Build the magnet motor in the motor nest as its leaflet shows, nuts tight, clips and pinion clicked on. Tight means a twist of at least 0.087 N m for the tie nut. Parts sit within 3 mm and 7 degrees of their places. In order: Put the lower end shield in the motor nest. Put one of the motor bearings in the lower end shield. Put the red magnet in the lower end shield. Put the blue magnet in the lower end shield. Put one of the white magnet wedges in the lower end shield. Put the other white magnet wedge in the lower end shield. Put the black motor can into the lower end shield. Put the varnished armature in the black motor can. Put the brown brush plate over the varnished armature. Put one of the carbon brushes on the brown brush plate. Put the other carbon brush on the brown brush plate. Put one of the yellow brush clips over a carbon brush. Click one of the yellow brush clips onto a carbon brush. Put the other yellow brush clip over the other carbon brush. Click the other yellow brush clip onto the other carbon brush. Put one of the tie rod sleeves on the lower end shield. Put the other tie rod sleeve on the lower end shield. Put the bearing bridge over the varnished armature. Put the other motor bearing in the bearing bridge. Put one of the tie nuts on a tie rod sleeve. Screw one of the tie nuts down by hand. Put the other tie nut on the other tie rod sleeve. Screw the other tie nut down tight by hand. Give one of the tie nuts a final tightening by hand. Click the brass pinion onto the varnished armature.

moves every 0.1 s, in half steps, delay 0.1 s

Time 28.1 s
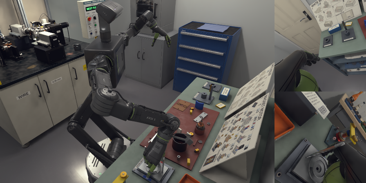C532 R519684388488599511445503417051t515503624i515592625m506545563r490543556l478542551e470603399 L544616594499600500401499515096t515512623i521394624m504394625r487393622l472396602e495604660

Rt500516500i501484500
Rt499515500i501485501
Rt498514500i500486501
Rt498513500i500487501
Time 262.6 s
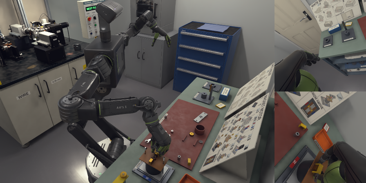C532 R523665393478596485584511446010t514529624i516562625m506545563r490543556l478542551e438609398 L544616594499600500401499515096t515512623i521394624m504394625r487393622l472396602e495604660

R499500502
R499504502
R500504500
R500504500t503523492i503478491
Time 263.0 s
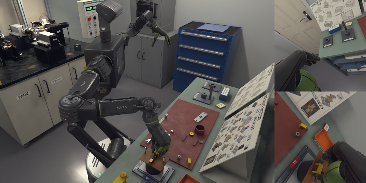C532 R523666393478596485584511446010t514529624i516562625m506545563r490543556l478542551e438609398 L544616594499600500401499515096t515512623i521394624m504394625r487393622l472396602e495604660

Rt501508498i501492498
Rt500499500i501501500
Rt500497500i501503500
Rt500496500i500505500
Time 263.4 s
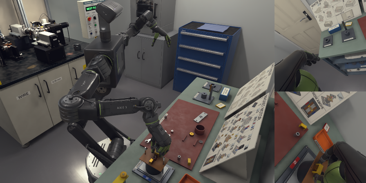C532 R523666393478596485584511446012t514527624i516564625m506545563r490543556l478542551e439609398 L544616594499600500401499515096t515512623i521394624m504394625r487393622l472396602e495604660

Rt501494500i500507501m500499505r500498503l500500503
Rt501496500i499509501m500499506r500497504l500499503
Rt501499500i499510501m500500506r500499505l501498506
R500498500i498510501m500500503r500499503
